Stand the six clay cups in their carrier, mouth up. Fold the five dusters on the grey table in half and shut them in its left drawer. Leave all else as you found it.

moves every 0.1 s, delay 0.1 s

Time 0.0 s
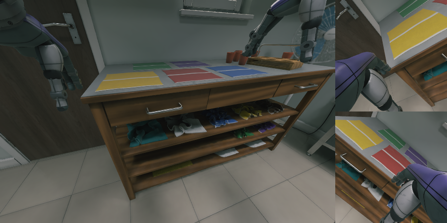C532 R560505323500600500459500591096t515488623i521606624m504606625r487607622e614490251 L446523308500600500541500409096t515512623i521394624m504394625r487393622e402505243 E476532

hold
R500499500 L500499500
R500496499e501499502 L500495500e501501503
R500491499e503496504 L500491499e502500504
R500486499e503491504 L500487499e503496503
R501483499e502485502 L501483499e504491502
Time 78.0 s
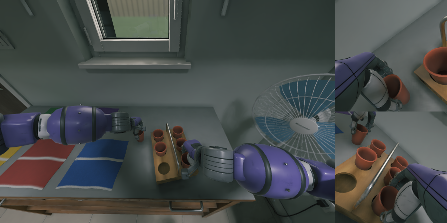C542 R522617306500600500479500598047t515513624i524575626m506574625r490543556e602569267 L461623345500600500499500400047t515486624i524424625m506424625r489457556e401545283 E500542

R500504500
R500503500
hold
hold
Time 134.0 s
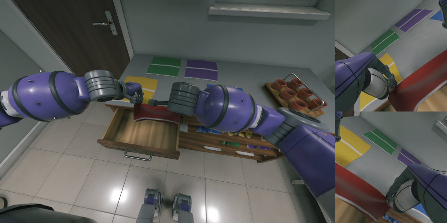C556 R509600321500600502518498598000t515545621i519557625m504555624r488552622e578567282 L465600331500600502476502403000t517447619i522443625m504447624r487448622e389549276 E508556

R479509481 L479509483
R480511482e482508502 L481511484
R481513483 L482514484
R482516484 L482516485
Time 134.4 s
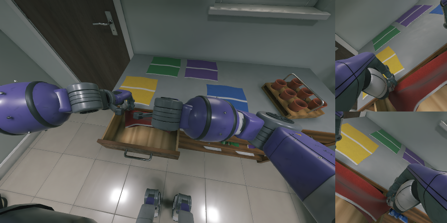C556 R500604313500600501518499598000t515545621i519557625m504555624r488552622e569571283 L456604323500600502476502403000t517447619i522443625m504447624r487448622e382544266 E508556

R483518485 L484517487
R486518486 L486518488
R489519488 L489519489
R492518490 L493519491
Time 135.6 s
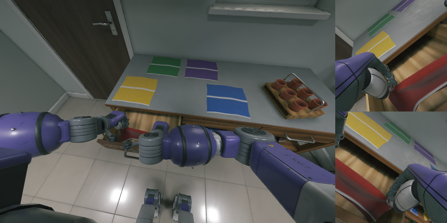C556 R490626300500600501518499598000t515545621i519557625m504555624r488552622e561582276 L447626312500600501476501403000t517447619i522443625m504447624r487448622e379544258 E508556

R500511499 L499511499
R500504499
hold
hold
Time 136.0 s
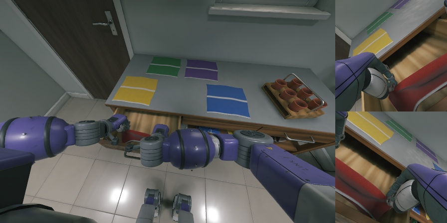C556 R490630300500600501518499598000t515545621i519557625m504555624r488552622e561583275 L446630312500600501476502403000t517447619i522443625m504447624r487448622e380547259 E508556

hold
hold
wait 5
R500507501 L501508501
R501515503 L501515502
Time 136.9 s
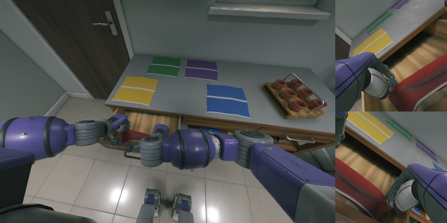C556 R490630300500600501518499598000t515545621i519557625m504555624r488552622e561583275 L446630312500600501476501403000t517447619i522443625m504447624r487448622e380547259 E508556

R502518506 L501517505
R502515509 L501515508
R502514511 L501514509
R502514512 L502515509
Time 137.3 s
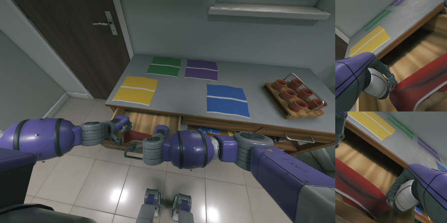C556 R491636302500600501518499598000t515545621i519557625m504555624r488552622e562584273 L447637314500600501476501403000t517447619i523443625m504447624r487448622e382551260 E508556

R502514513e500498502 L502514511e507509508
R502514514e499498503 L502514512e507508509
R502514515e499499502 L502514513
R502515515e499500501 L501515512
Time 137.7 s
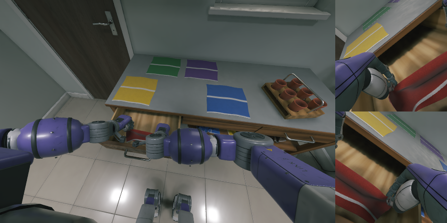C556 R491642308500600501518499598000t515545621i519557625m504555624r488552622e562584274 L448643318500600501476501403000t517447619i523443625m504447624r487448622e385555263 E508556

R502514515 L502513512
R503514515 L502514512
R503514515 L502514512
R503514514 L502514512
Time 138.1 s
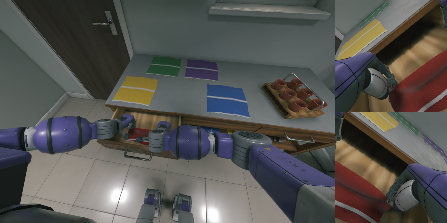C556 R492649314500600501518499598000t515545621i519557625m504555624r488552622e560584274 L448649323500600501476501403000t517447619i523443625m504447624r487448622e388560266 E508556

R502514514 L502514513
R502514515 L502514513
R502514515 L502514512
R503514515 L501514512
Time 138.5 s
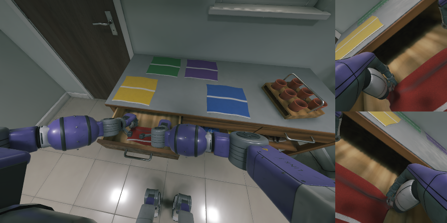C556 R493654320500600501518499598000t515545621i519557625m504555624r488552622e558584274 L449655329500600501476501403000t517447619i523443625m504447624r487448622e392564269 E508556

R502512513 L502512511
R502509510e495498503 L501509509
R501505506 L501505505
hold
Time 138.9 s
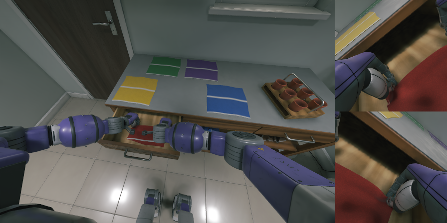C556 R494660325500600501518499598000t515545621i519557625m504555624r488552622e556584275 L450660333500600501476501403000t517447619i523443625m504447624r487448622e396568271 E508556

hold
hold
Rt504520490i501484493m501495497r500502500 Lt502488494i498515494m501504498r500499500
Rt502504497i501495497m501503499r500508501 Lt500504501i499504498m500496500r500492501
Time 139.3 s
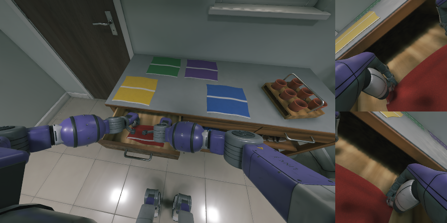C556 R494660326500600501518499598000t515545622i519557625m504555624r488552622e555584275 L450660334500600501476501403000t517447619i523443625m504447624r487448622e396568271 E508556

Rt500486502i501508500m500511501r500514500 Lt499522505i500493500m500487501r500486500
Rt499479503i500512500m500513501r500516500 Lt498527505i498488500m500486501r500484500
Rt500478503i500513501m500511501 Lt499523504m500488502
Rt500489502i500506501r500505500
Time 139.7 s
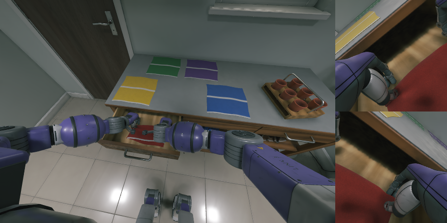C556 R494660326500600501518499598021t515530624i521566625m504567625r487567622e555584275 L450660334500600501476501403019t515469623i522434625m504434624r487433622e396568271 E508556

Rt500497500m500502500
hold
Rt500501500
hold
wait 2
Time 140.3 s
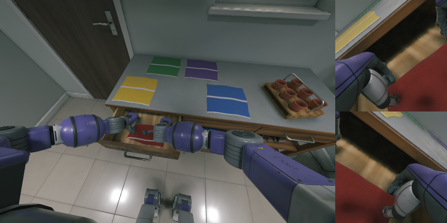C556 R494660326500600501518499598031t515524625i521570626m504570625r487570622e555584275 L450660334500600501476501403031t515476624i521431625m504430626r487430622e396568271 E508556

R500495499 L500495499
R500490498 L499490498
R500486498 L499486498
R500483498t500497500i500502500m500502500r500503500 L499483497t500502500i500498500m500498500r500498500
R500478497 L498478497
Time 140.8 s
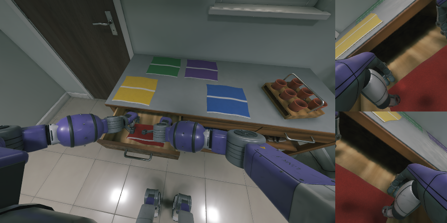C556 R494657325500600501518499598031t515524625i521570626m504570625r487570622e557583275 L450657333500600502476502403031t515476624i521431625m504430626r487430622e394566271 E508556

R501474495e511492506 L496474495t500502500i500498500m500498500r500498500
R503470494t500497500i500503500m500503500r500503500e513490507 L493469495t500503500i500497500m500497500r500497500
R505467494t500498500i500502500m500502500r500502500e514489506 L490467495
R507465495t500496500i500505500m500505500r500504500e514489506 L490465496t500505500i500495500m500495500r500495500
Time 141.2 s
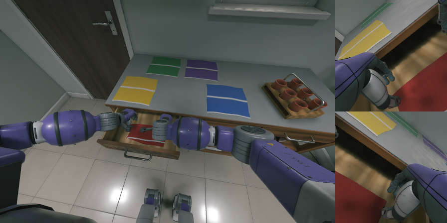C556 R495646324500600502518498598036t515521625i521572626m504572625r487573622e561580278 L448646331500600502476502403036t515478624i521428625m504428626r487427622e389559269 E508556

R508464496t500498500i500502500m500502500r500501500e515488506 L490465497t500502500i500498500m500498500r500498500
R512467499500499500500t500495500i500505500m500505500r500505500e517487506 L491466502t500505500i500495500m500495500r500495500
R517467503500498500500t500498500i500501500m500501500r500502500 L491467507t500502500i500498500m500498500r500498500
R524468507499497500500t500494500i500505500m500505500r500506500 L492468511499499500500t500506500i500495500m500495500r500495500
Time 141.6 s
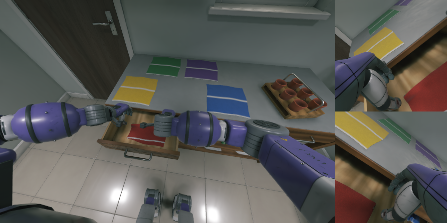C556 R498631322500600502517498598044t515517625i521576626m504577625r487577622e568575280 L444631330500600502476502403044t515482624i521424625m504423626r487423622e384549266 E508556

R529469510499497500500t500498500i500502500m500501500r500501500 L493469515t500502500i500498500m500499500r500498500
R535468514500497500500t500494500i500506500m500506500r500506500 L493468521500499500500t500506500i500494500m500495500r500494500
R535471515500497500500e532476498 L493471522
R523482510 L496482514
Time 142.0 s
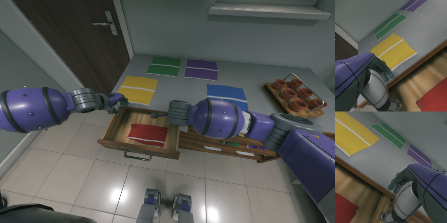C556 R510618326500600501513499599053t515513625i521581626m504581625r487581622e581567280 L441618337500600501477501403053t515487624i521419625m504419626r487418622e382543266 E508556

R509492504 L498493506
hold
L500500500
hold
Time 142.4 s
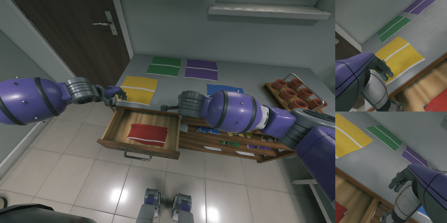C556 R516613328500600501511499599060t514510625i521584626m504584625r487585622e586563280 L439613340500600501478501403060t514490624i521416625m504416626r487415622e382542266 E508556

R500499501 L500499500
Re500504503 Le499500501
Re501508505 L500499500e498503501
Re502512506 Le497507500
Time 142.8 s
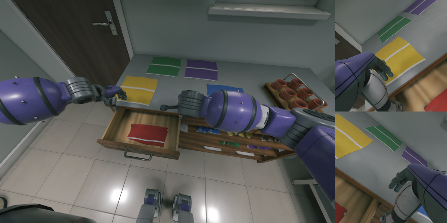C556 R516612329500600501512499599060t514510625i521584626m504584625r487585622e586563280 L439612340500600501478501403060t514490624i521415625m504416626r487415622e381541266 E508556

Re502512507 L500497501e497508498
Re501514508 Le497511498
Re501515509 Le497512498
R500499500e500516509 Le497513498
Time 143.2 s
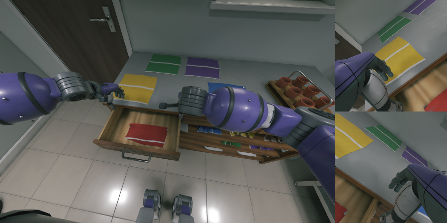C556 R516605325500600501512499599060t514509625i521584626m504584625r487585622e586561280 L439605337500600501478501403060t514490624i521415625m504416626r487415622e380538263 E508556

Re500516509 Le497513498
R500499500e499515509 L500500500e497514498
Re499515509 Le498514498
R500500500e498514509 Le498513498
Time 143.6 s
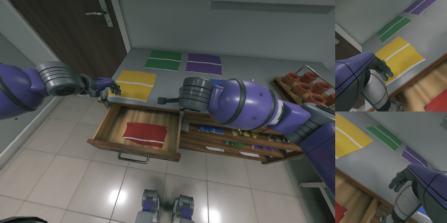C556 R515595322500600501512499599060t514509625i521584626m504584625r487585622e586558280 L439596334500600501478501403060t514490624i521415625m504416626r487415622e378534259 E508556

Re498512508 Le498512499
Re498510506 L500500500e499511499
R500501500e498508505 L500501500e499509499
Re499505504 Le499506499
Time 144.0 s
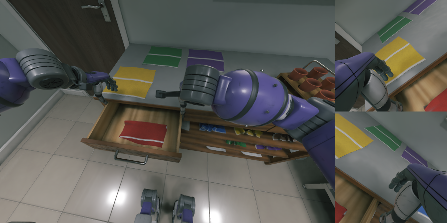C556 R515587320500600501512499599060t514509625i521584626m504584625r487585622e585555281 L438587332500600501478501403060t514490624i521415625m504416626r487415622e377531257 E508556

L500501500
hold
hold
hold
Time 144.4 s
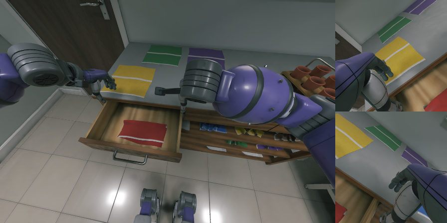C556 R515585320500600501512499599060t514509625i521584626m504584625r487585622e585554282 L438585332500600501478501403060t514490624i521415625m504416626r487415622e377530256 E508556

hold
R500501500
hold
B505497500
B514490500
B524483500
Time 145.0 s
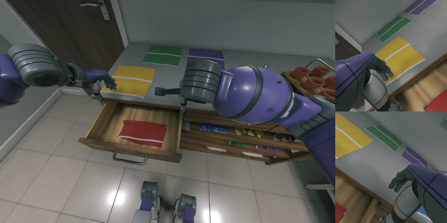C556 R515585320500600502512498599060t514509625i521584626m504584625r487585622e585554282 L439585332500600502478502403060t514490624i521415625m504416626r487415622e377530256 E508556

B533476500
B540471499
B544468499
B548466499
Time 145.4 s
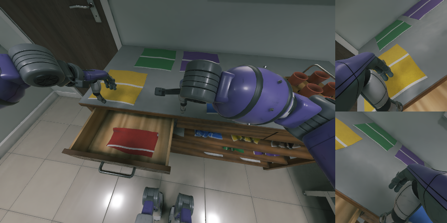C556 R515585320500600501512499599060t514509625i521584626m504584625r487585622e583554280 L438585332500600501478501403060t514490624i521415625m504416626r487415622e375530254 E508556

B549465500
B548465500
B544468500
B539472500
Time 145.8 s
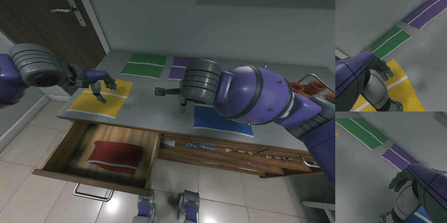C556 R515585320500600501512499599060t514509625i521584626m504584625r487585622e583554279 L438585331500600501478501403060t514490624i521415625m504416626r487415622e375530254 E508556

B531478500
B522485499
B512491499
hold
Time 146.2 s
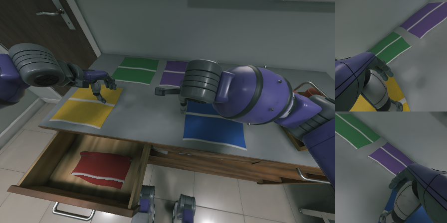C556 R515585320500600501511499599060t514509625i521584626m504584625r487585622e584554281 L438585331500600501478501403060t514490624i521415625m504416626r487415622e376530255 E508556

hold
hold
hold
hold
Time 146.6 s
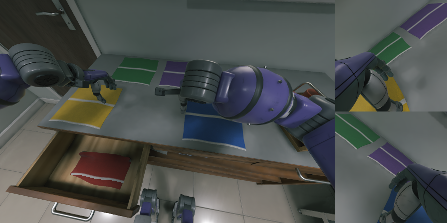C556 R515585320500600501512499599060t514509625i521584626m504584625r487585622e585554282 L438585332500600501478501403060t514490624i521415625m504416626r487415622e377530256 E508556

hold
hold
R506500514t501500500m500499500r500499500 L513500513t501500500i500501500r500501500
R513500528t501501500i500499500 L526500527t501499500m500501500
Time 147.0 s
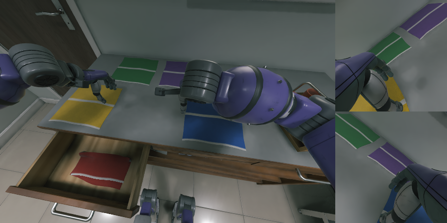C556 R515585320500600501511499599060t515509625i521584626m504584625r487585622e585554282 L439585332500600501478501403060t514490624i521416625m504416626r487415622e377530256 E508556

R517501535t500501500 L532500533
R516500534t500502500i500498500m500499500r500498500 L530500532t500499500r500502500
R515499531t500505500m500499500 L529499530t500495500i500503500m500502499
R515500531t500502500m500498500r500498500e504492501 L529499529t500498500i500502500
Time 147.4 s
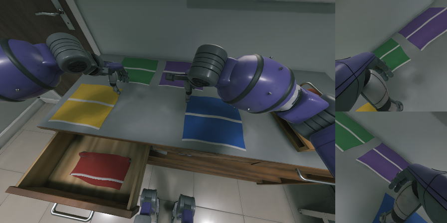C556 R521585334500600501512499599057t515511625i521583626m504583625r487583622e587553281 L451585345500600501478501403058t515489624i521416625m504417626r487417622e385538272 E508556

R515500531t500505500i500497500 L529500529t500496500i500503500m500502500
R514500531500500500500t500499500i500499500m500498500r500499500 L528501529500501500500t499500500i500501500m500500501r500501500e528506530
R513500530t500499500m500499500 L527500528m500501500
R513500529t500499500i500500499r500498500 L526499528t500499500r500502500
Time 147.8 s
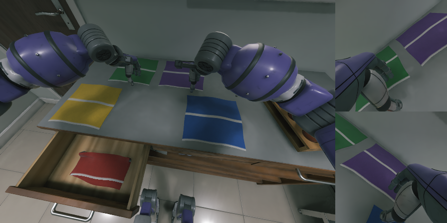C556 R527585347500600500511500599052t515514625i521581626m504581625r487582622e588550282 L463585357500600500477500403052t515486624i521419625m504419626r487418622e396543286 E508556

R514500528i500499500m500499500 L527500527t501500500i500501500
R513500528m500500501 L526500526
R513500527t500505500i500497500m500499500 L525500525t500496500i500503500m500501500
R512501526t500501500i500499500m500499500 L524501525t500499500i500501500
